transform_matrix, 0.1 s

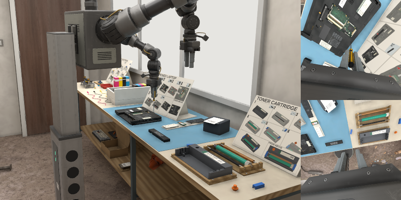R 448 -291 1242, 0 0 -100, -1 -100 0, 30. L 563 268 957, 1 0 -100, 93 36 1, 14. Base. Camera -498 -1609 1457, 47 85 -24, 88 -48 0
right matrix: 1.000 -0.005 0.002 0.448 -0.005 -1.000 -0.001 -0.291 0.002 0.001 -1.000 1.242; gripper: 0.030
left matrix: -0.362 0.932 0.005 0.563 0.932 0.362 0.005 0.268 0.002 0.006 -1.000 0.957; gripper: 0.014
base: 0.000 0.000 0.000

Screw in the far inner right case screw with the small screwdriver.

right matrix: 1.000 -0.005 0.001 0.449 -0.005 -1.000 -0.001 -0.291 0.001 0.001 -1.000 1.242
left matrix: 0.101 0.995 0.000 0.562 0.995 -0.101 -0.005 0.268 -0.004 0.001 -1.000 0.955; gripper: 0.000
